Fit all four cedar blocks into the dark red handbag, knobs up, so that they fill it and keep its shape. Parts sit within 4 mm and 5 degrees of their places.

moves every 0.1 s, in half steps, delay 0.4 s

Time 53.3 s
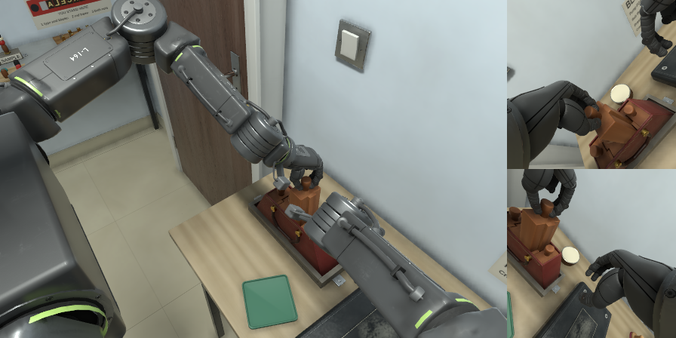C546 R539641335500600500569500573029t512518604i520561606m505560605r491534555l482532550e536566249 L523639372505600507410507458009t512472604i520450605m505451605r492464547l482465543e445567403

L500556498e519536490
L498562498498498498500e515540494
L498564500e510544497
L496562500496500498500e511544495
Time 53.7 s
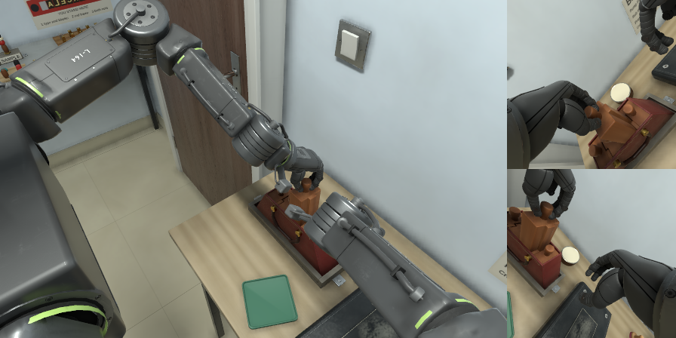C546 R539641335500600500569500573029t512518604i520561606m505560605r491534555l482532550e536566249 L523641371504600508410507456009t512472604i520450605m505451605r492464547l482465543e447568402

L498554500496500498500
L498542500497500496500
L496528500497500496500
L496516500
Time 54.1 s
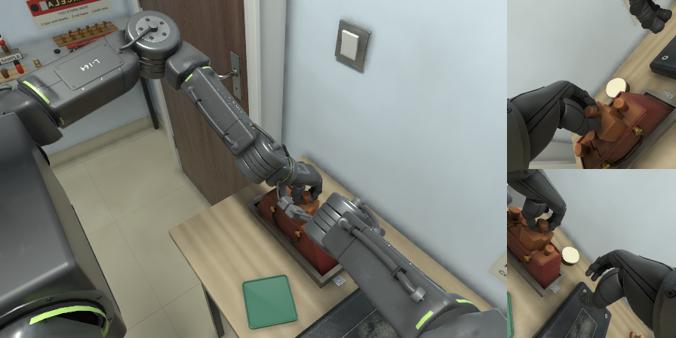C546 R539641335500600500569500573029t512518604i520561606m505560605r491534555l482532550e536566249 L524652371503600508411507455009t512472604i520450605m505451605r492464547l482465543e449575401

hold
hold
hold
hold
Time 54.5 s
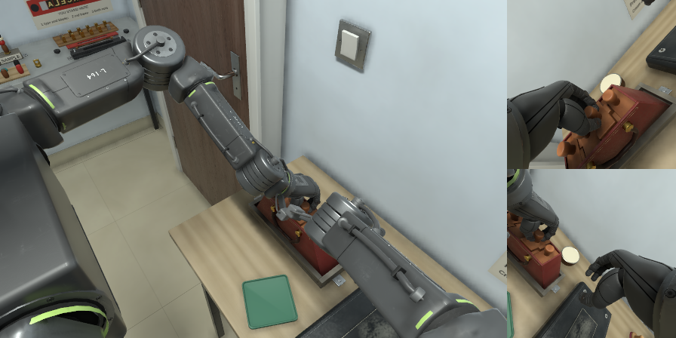C546 R539641335500600500569500573029t512518604i520561606m505560605r491534555l482532550e536566249 L524661371505600506411507455009t512472604i520450605m505451605r492464547l482465543e450581401

L498498500t500492498i499504499m500504499
Lt500497499i500501499m500501499
Lt500501500i500499500m500499500
Lt500501500i500499500m500499500
Lt500502500i500498500m500498500
Lt500502500i500498500m500498500
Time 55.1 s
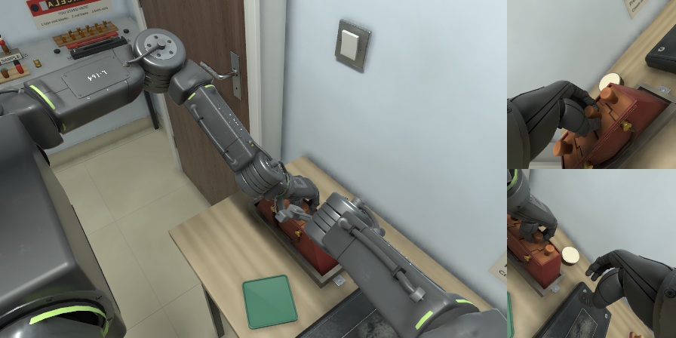C546 R539641335500600500569500573029t512518604i520561606m505560605r491534555l482532550e536566249 L524662371506600506411508455010t512472604i520450605m505451605r492464547l482465543e450582401

Lt500506500i500494500m500492500r500501501l500500501
Lt501507500i500492500m500491500r500501504l501502502
Lr500501503l500502504
Lr500501505l500501503
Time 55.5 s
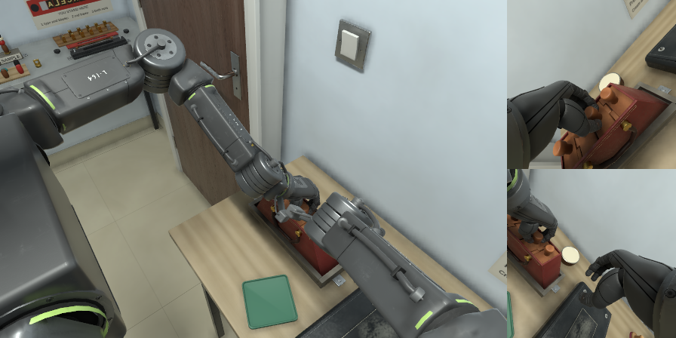C546 R539641335500600500569500573029t512518604i520561606m505560605r491534555l482532550e536566249 L524662371506600506411508455014t512475604i520448605m505449606r492464547l482465543e450582401

R498498498 L498496500m501499500r500501504l500500502
R505498489 L498482500498500502500r500501504l500500501
R515498478e500516470 L496464500495500505500r500500502l500500501
R525498461e496524449 L491440495493500507500r500500502l500500501
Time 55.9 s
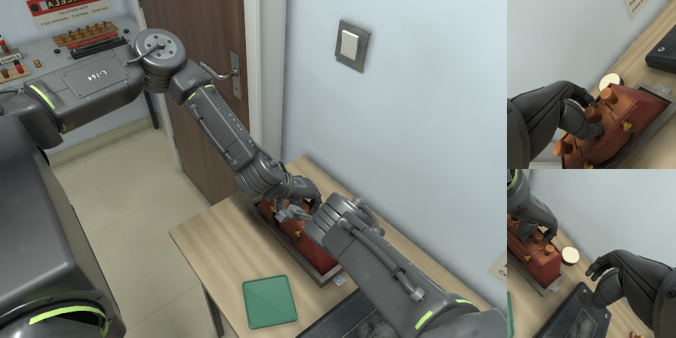C546 R539641335500600500569500573029t512518604i520561606m505560605r491534555l482532550e536566249 L524662371506600506411508455028t512481604i520441605m505440605r492465550l482467545e450582401

R532500452 L481424488491500507500t500504501i500497501m500497500l500500501
R530500453 L467412476493500507500t500509501i500491501m500491500l501500501e479438509
R522498464 L452410466t500511500i500489500m500489499l501500501e477436507
R510498481 L443416459m500492500l500500501e477440505
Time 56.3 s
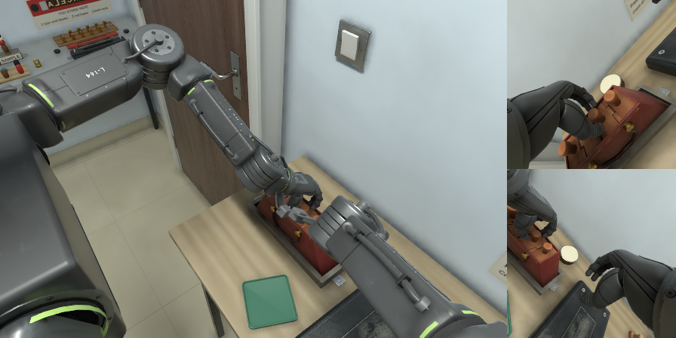C546 R541640332500600500569500573029t512518604i520561606m505560605r491534555l482532550e536567247 L524658371504600504411505454030t513482604i520439605m506439605r492466554l482467547e449580401

R503498492 L443426459m500496500l500500502e477450505
L452442468e484460500
L465460476
L480478485
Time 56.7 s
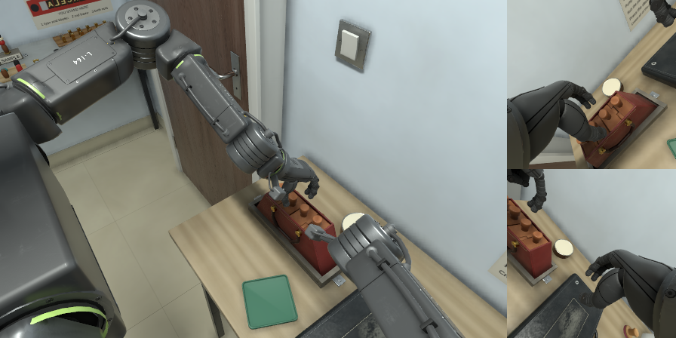C546 R546641325500600500569500573029t512518604i520561606m505560605r491534555l482532550e534570237 L518643366501600500411501454048t512490605i520430606m506431605r492466556l482467548e446570403

hold
hold
hold
hold
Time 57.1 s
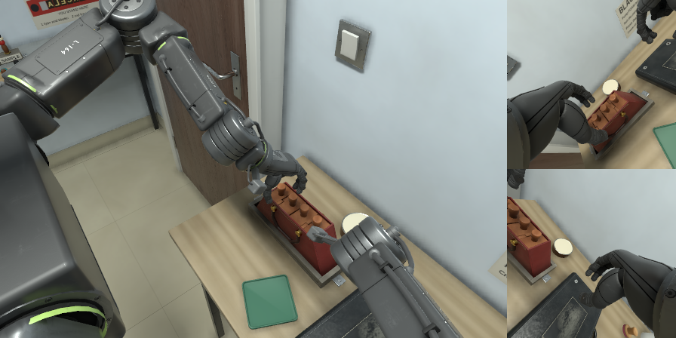C546 R547641324500600500569500573029t512518604i520561606m505560605r491534555l482532550e534570236 L511634361500600500411501454053t512493604i520428605m506428605r492466556l482467550e442562403

hold
hold
L496500502
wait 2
R496498502
L498498500
hold
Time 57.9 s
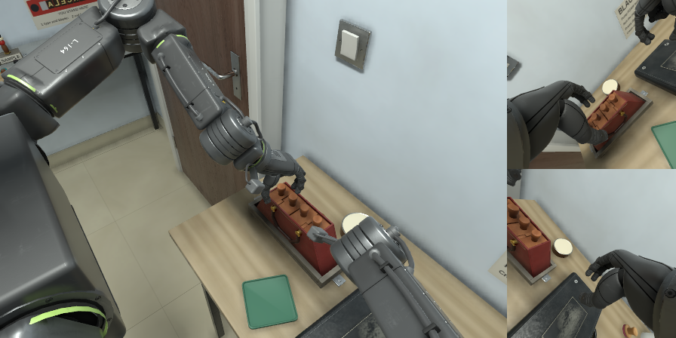C546 R547641324500600500569500573029t512518604i520561606m505560605r491534555l482532550e534570236 L510633361500600500411500454053t512493604i520428605m506428605r492466556l482467550e442561403

hold
hold
hold
hold
hold
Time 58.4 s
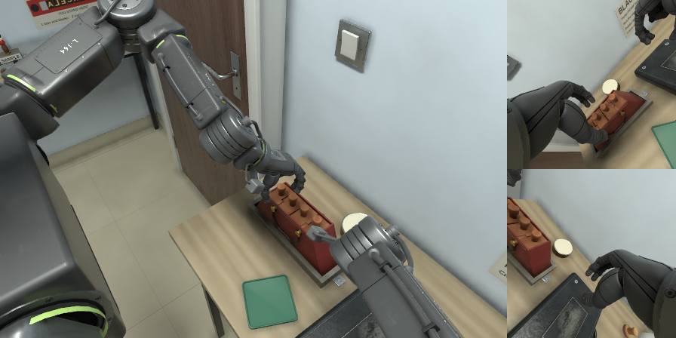C546 R546640325500600500569500573029t512518604i520561606m505560605r491534555l482532550e534570236 L510633361500600500411500454053t512493604i520428605m506428605r492466556l482467550e442561403

hold
hold
hold
hold
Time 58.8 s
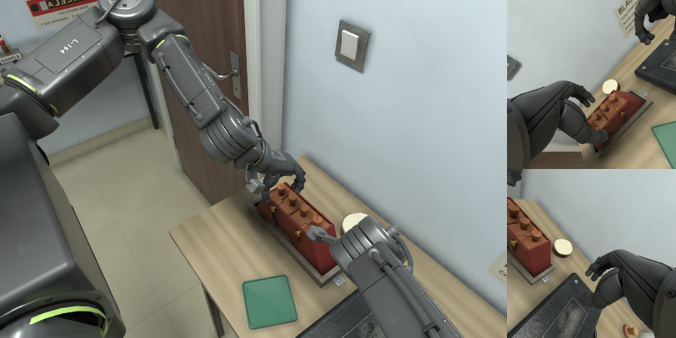C546 R546640325500600500569500573029t512518604i520561606m505560605r491534555l482532550e534570236 L510633361500600500411500454053t512493604i520428605m506428605r492466556l482467550e442561403

hold
hold
hold
hold
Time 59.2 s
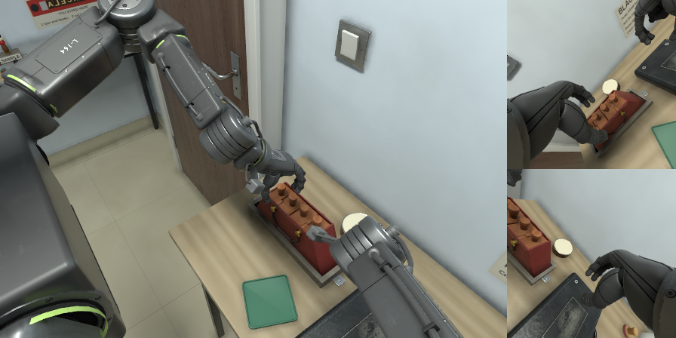C546 R546640325500600500569500573029t512518604i520561606m505560605r491534555l482532550e534570236 L510633361500600500411500454053t512493604i520428605m506428605r492466556l482467550e442561403

done
